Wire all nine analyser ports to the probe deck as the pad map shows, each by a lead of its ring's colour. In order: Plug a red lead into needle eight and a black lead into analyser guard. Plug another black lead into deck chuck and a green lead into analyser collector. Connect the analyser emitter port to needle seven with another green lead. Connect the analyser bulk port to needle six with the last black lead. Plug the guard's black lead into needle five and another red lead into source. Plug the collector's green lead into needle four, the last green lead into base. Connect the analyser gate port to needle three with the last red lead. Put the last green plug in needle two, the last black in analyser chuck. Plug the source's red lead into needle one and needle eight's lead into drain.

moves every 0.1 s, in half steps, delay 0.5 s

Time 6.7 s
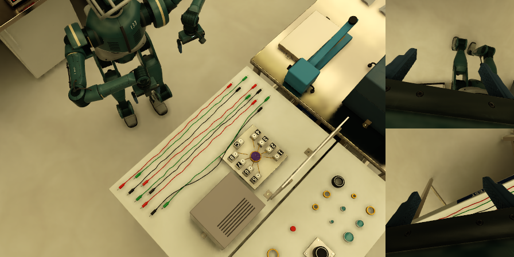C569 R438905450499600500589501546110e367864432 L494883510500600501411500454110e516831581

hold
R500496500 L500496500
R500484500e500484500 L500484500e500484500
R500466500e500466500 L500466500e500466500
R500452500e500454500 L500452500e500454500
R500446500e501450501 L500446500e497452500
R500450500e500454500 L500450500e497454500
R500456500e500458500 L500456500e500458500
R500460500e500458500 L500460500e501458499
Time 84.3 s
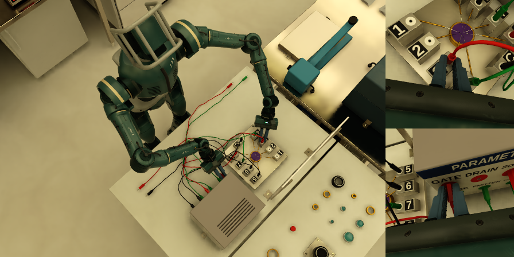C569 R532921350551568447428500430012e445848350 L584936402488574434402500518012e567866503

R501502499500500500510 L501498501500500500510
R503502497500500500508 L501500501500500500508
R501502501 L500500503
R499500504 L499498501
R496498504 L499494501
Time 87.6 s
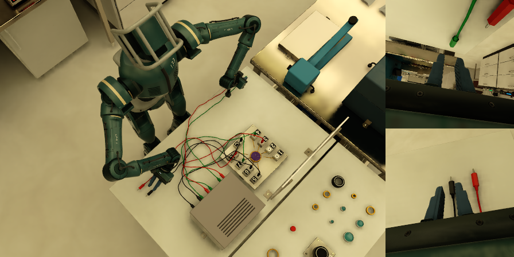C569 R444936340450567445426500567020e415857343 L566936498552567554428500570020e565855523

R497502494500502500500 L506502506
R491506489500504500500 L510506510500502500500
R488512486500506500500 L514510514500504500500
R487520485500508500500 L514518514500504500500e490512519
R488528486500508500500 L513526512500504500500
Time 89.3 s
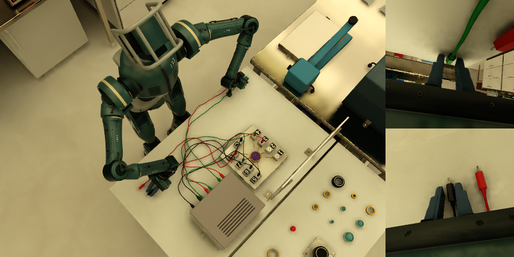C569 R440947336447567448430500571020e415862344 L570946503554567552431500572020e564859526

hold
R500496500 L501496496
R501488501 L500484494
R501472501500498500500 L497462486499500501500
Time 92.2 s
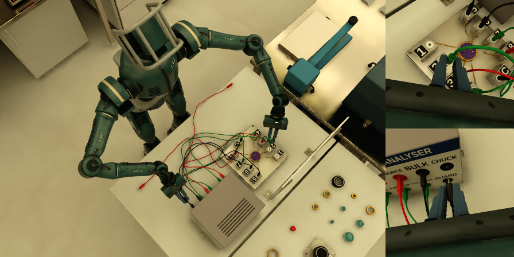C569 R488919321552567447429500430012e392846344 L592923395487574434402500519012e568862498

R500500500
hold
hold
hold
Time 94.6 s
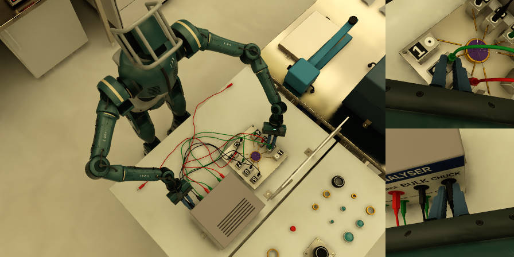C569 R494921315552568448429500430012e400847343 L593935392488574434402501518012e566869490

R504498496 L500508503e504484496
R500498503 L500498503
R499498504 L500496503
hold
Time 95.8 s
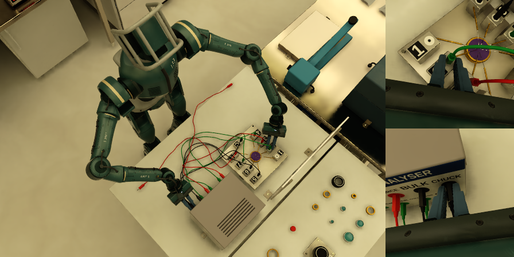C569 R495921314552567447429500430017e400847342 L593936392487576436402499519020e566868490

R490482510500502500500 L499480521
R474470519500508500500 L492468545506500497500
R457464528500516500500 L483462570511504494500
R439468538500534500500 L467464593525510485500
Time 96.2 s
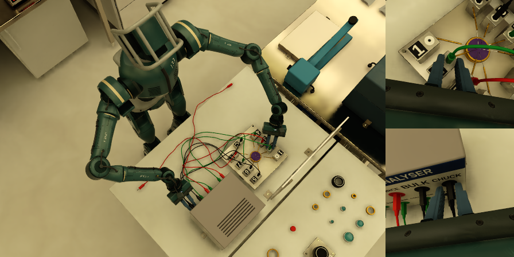C569 R494921315552566446429500430020e400847343 L593935393488576436402499519020e566868490

R427478541500550500500 L454472608542514479500
R426490540500556500500e513500498 L449480611552516475500e501438551
R427502538500560500500 L447488610556518473500e499448533
R431508534500560500500 L446494606557520472500e499462518
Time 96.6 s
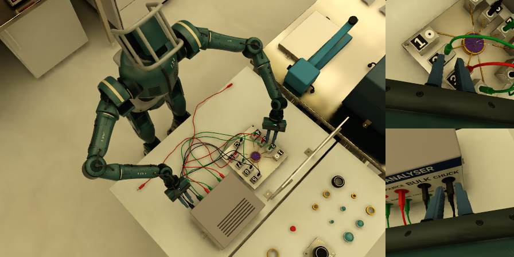C569 R490916318550566445426500433020e396846343 L592930400489578438402500519020e567865496

R433514532501560501500 L447498602557520472500e500476506
R434518531501560501500 L448500600559518471500e504482493
R437520531501560501500 L447504599559518471500e501486479
R437524531500560503500 L444508599559520471500e505492469
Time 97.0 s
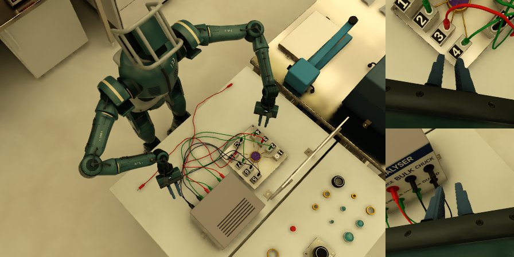C569 R475912326528566431407501463020e393845344 L582924422497594465405508530020e568853511

R437528531499560501500 L443512600559518471500e506500456
R434534531500560500500e518526501 L441516604559518471500
R434538531501558501500e520508500 L438520605557518472500
R433548532501558501500e523500500 L438528602550516476500
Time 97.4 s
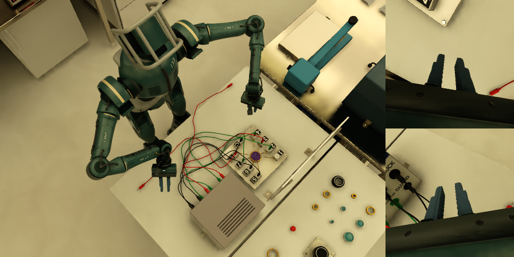C569 R461914333497567426400501505020e400848343 L571923444516599504413512547020e568847514

R434556531500554500500e511506500 L441534599542512479500
R444560527500536500500e500522503 L448542586525506488500
R458558521500516500500e494526503 L458548567510502496500
R476546513 L474542542
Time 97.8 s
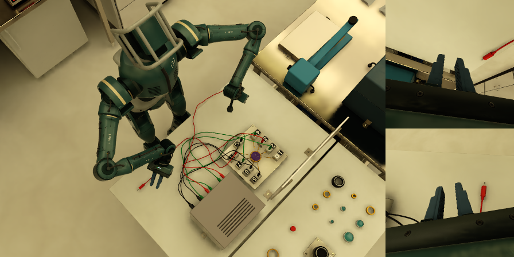C569 R447921340465567434412500547020e405854342 L559925465539584538423507563020e569846506

R492530506 L488532519
R500516500 L496518504
hold
R500500500
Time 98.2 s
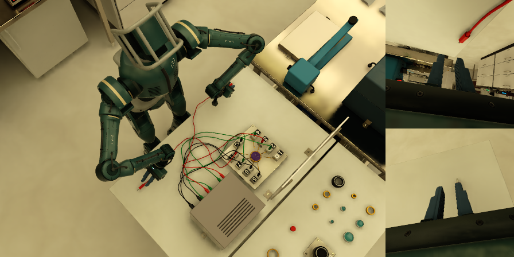C569 R434933346446567449431500573020e408856343 L547933484552567553428500570020e569856496

hold
hold
hold
L501500499
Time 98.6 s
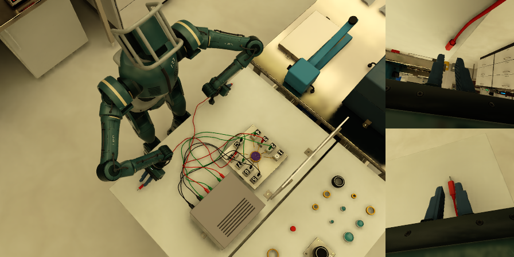C569 R432939347445566449432500573020e408860343 L545938489552567554428500570020e568861496

hold
hold
hold
R497502497 L503500503500504500500
R493506493 L507504507500508500500
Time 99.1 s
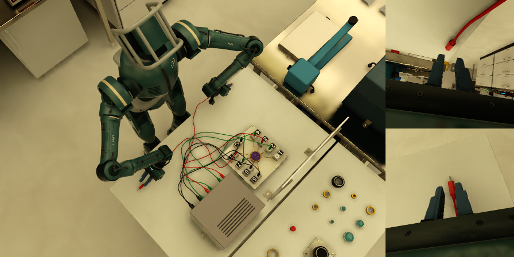C569 R432938347446567449432500573020e408860343 L545938489552567554428500570020e568861496

R486514489 L514512511500514500500
R483522486 L519520515500520500500
R487528488 L516528512500518500500
R491530492501498499500 L510532507500510500500
R496526496 L506526503500504500500
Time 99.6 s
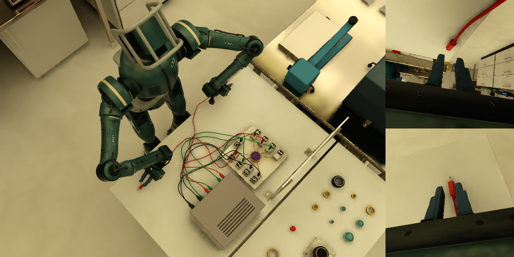C569 R432939347446567449432500573020e408860343 L545938489553567552429500571020e568861496

R499516499500500500500 L501516499
R501508501 L500508500
hold
hold
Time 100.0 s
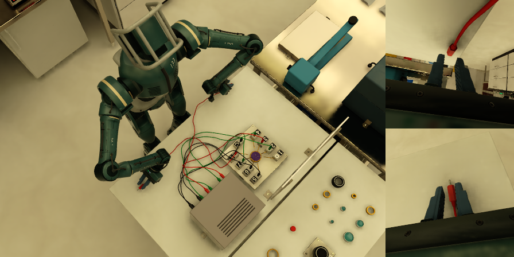C569 R429944344446567449432500573020e406861343 L548943491558567546438500579020e568861498

hold
R500500500500500500480 L499500499500500500480
hold
L500500500
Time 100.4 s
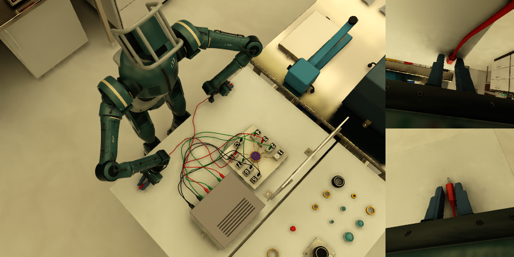C569 R429947344446567449431500573020e406863344 L549946491559567545439500579020e568864498

hold
hold
hold
R500496500 L499494499
R500488500 L498484496
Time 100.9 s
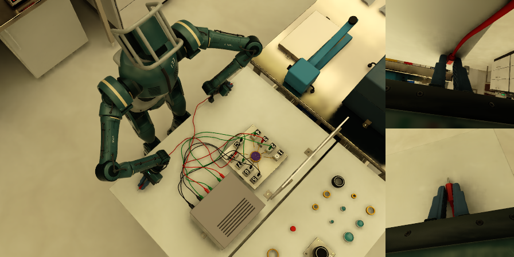C569 R429947344446567449431500573012e406863344 L549946491559567545439500579013e568864497

R501472501 L498464487
R506454503 L498442476499500501500
R516438504500492500500 L505428457492498506500
R528424508500476500500 L516424437480492512500
R543418510500462500500e508454494 L528430422471488516500e504428545
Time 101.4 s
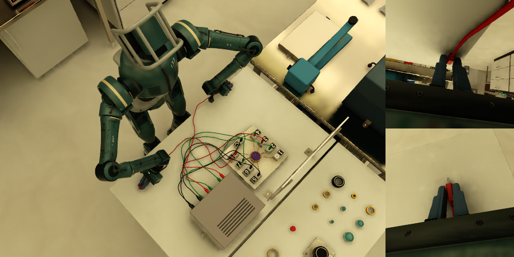C569 R429946344446567449431500573012e406863344 L549945491559567545439500579012e568863498

R558422512499454501500 L536440410464486521500
R572432511499450501500 L543450403459484525500
R578448514500448500500 L546458400457482528500
R584460514500446500500 L550464396454482528500
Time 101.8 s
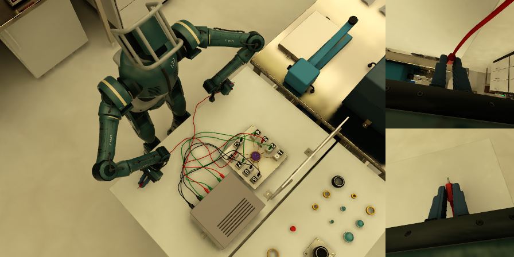C569 R431935345449567447428500570012e404859343 L549933484556571543438501578012e569857500

R585470512500446500500 L553472396451480528500
R587478511500446500500 L556478393450480529500e496496516
R587484511500446500500e530472504 L556484393448480531500e499500504
R588490510500446500500e528472505 L557488391448480531500
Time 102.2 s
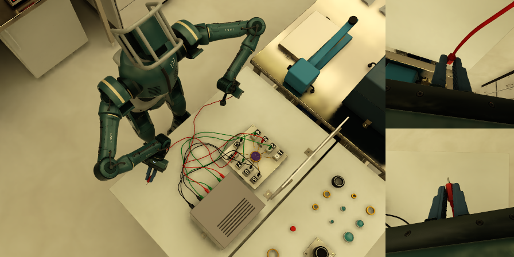C569 R444920347469567432409500541012e408850342 L557921465539588528428510569012e569844510

R589494508501446499500 L560494391448480531500
R592500508501446499500 L563498391450480529500
R593504507501446499500 L560504394454480528500
R599510504500448500500e506508500 L559510393455480526500
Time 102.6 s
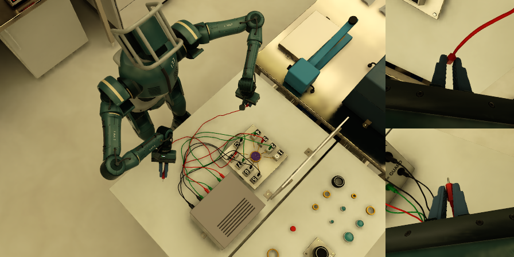C569 R463914350498567426400500502012e416844342 L569915442516599498416515552012e568842516

R603514499499450499500e508516500 L559516396459482525500
R602518495501456499500 L559526398466486520500
R599522490501468499500 L559534398473490516500
R585526484501480499500 L550544410483492509500
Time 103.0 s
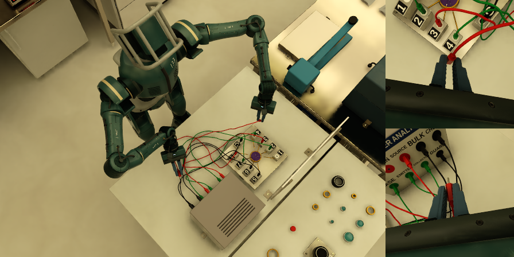C569 R482913352527567431407500463012e420839343 L581914419497593463407511534012e568845512

R566524480 L538554428
R545518479 L522552451
R527514484 L508544474501500501500
R513508490 L500532492
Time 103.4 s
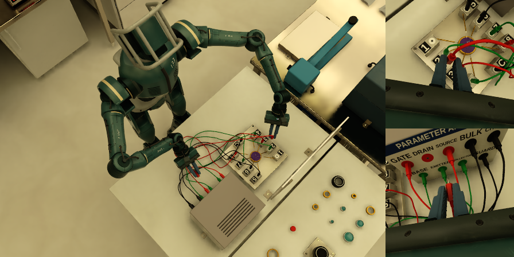C569 R504916351549567444425499434012e424840343 L594917397488578439402502521012e569855499

R504502496
L497506500
hold
hold
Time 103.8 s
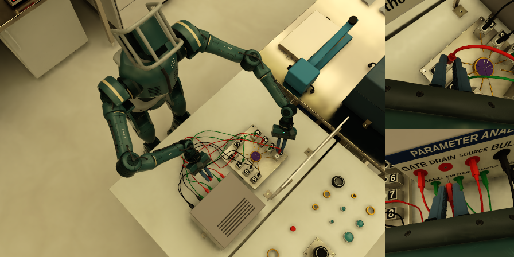C569 R516920347552567447429500430012e431843345 L602926384488574434402501518012e565865479

R504502496 L499504499503500500500
R510500493499502499500 L499508499506500500500
R511500491 L499512499
R511500491 L500514500
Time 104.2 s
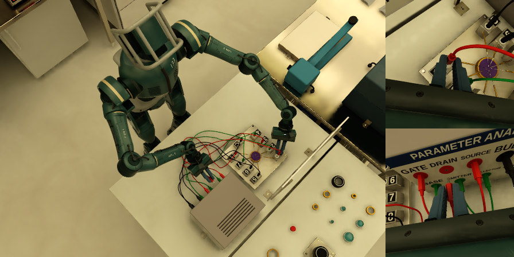C569 R517921347552567447429500430012e432844346 L602929383488574434402500518012e563867475

R511500491 L500516500
R511500488 L500514500
R511500488 L500516500
R512500487 L500518500
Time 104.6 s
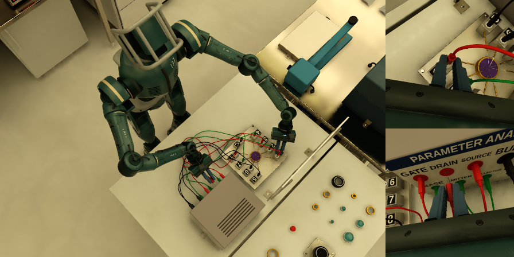C569 R519921345552566446428500430012e433844346 L602930383488576436402500518012e562867474

R515496484 L499524504
R518494478 L499534507
R521492476 L499540510
R523492473 L497548511
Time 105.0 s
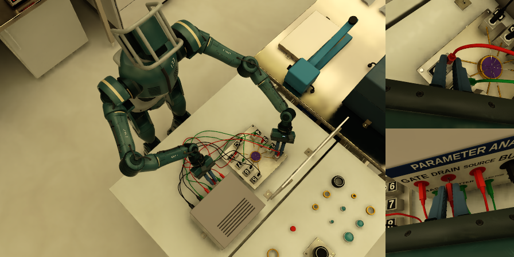C569 R521921343552566446428500431012e434845346 L602933383488576436402500518012e561869472

R522492474 L497548511
R521492476 L499538510
R515494481 L499530507
R510496490 L499518504e503490497
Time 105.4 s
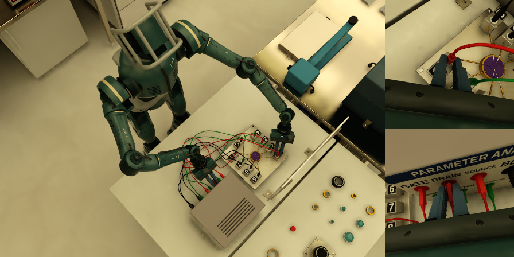C569 R523921341552568447428500430012e435844346 L602934383488574434402501518012e560871471

R504498496e500500500 L500508503
R499500501e500496500 L500498503e501492496
R499500504 L501496501e503492500
hold
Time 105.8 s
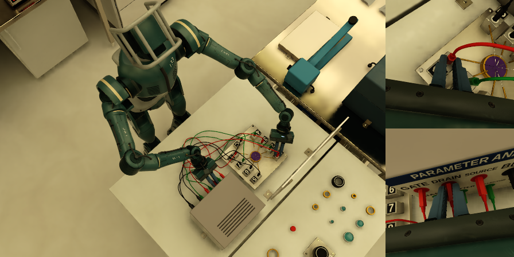C569 R523921341551568448428500430012e436844347 L602936383489573433402501518012e559872471

hold
hold
R501498501500498500510 L501498501501500499510
R500500500500498500508 L501500501501500499508
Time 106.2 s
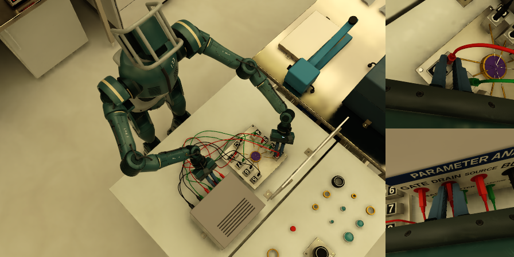C569 R523921341552566446428500430012e435844346 L602936383488576436402500519012e560870470

L500498503500500500500
R497500500 L497498500
R497498503 L500496500
R496494504 L500494503
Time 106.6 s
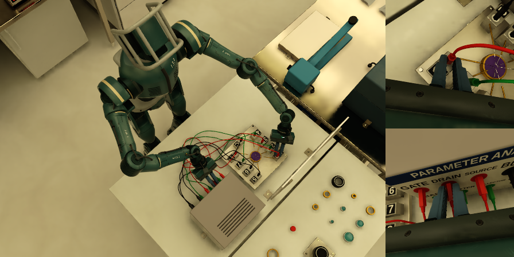C569 R523921341552566446428500431012e435844346 L602936383488576436402499518012e560870471

R493486504 L502490510
R487474507 L503482517
R469456512 L503468531
R448438514 L502452547
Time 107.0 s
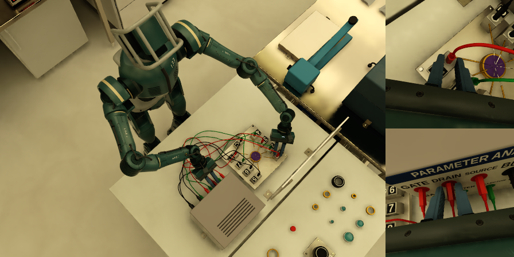C569 R523921342553566446429500430020e435844346 L602935383488576436402500518020e561869471

R427430510 L501442565
R411430503 L502436579
R398436496 L500438586
R395442494e368488501 L499442588500502500500
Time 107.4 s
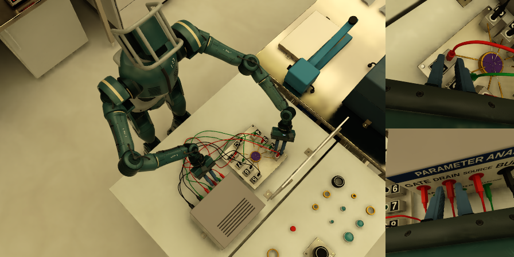C569 R520917343553566446429500430020e433842346 L602932386488576436402500518020e562868474

R402456489e371504510 L495454581e499468585
R413468483 L494464569
R438480487 L495478548
R462490491 L498490528
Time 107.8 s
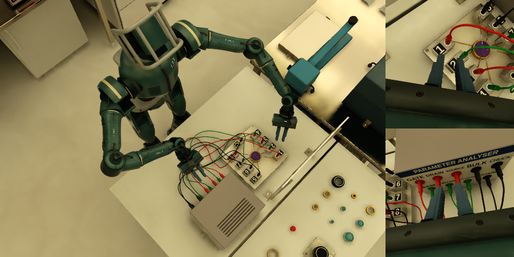C569 R504902345553566446429500430020e418834344 L603920400488576436402500518020e568861493

R483498495e475514506 L499496513
L500500503
hold
hold
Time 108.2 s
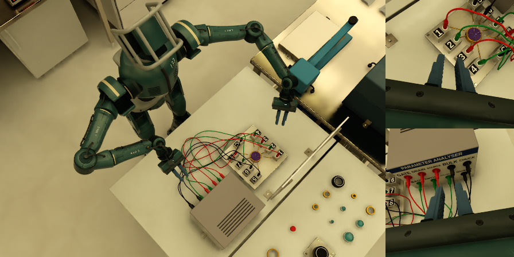C569 R484893342553566446428500430020e391833345 L602910416488576436402500518020e568854511

hold
hold
hold
hold
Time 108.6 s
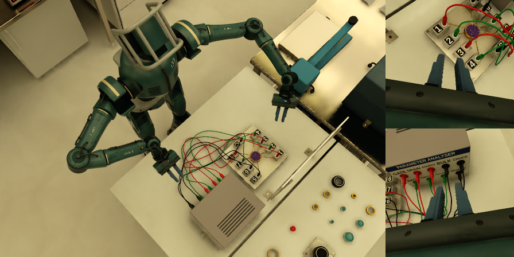C569 R481893341552566446428500430020e384835347 L602909419488576436402500519020e567854515

hold
hold
hold
hold
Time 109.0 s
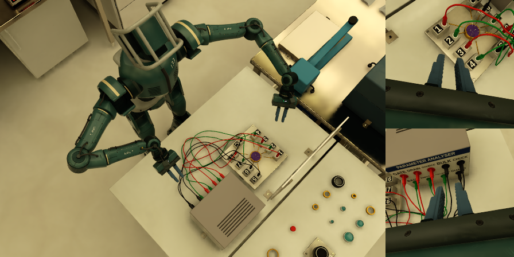C569 R481893341552566446428500430020e384835347 L602909419488576436402500519020e568854515

hold
hold
hold
hold
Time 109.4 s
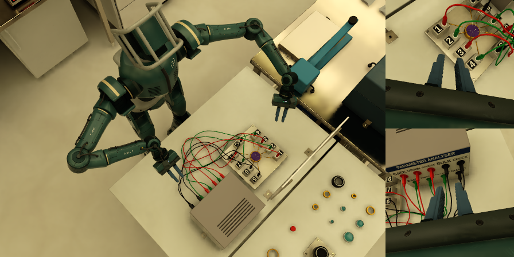C569 R481893341552566446428500430020e384835347 L602909419488576436402500519020e568854515

done
